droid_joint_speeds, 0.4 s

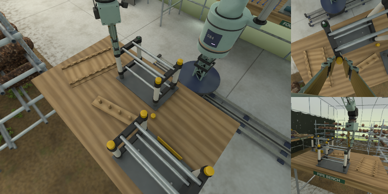R joints 15 44 80 0 56 15, 895 -236 256, 0 0 -100, 50 87 0, 34. Torso joints 150. Camera 1248 312 777, -39 -36 -85, -69 72 1

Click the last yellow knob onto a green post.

[-0.01, -0.01, -0.02, 0.00, 0.03, 0.01, 0.72, 0.000]
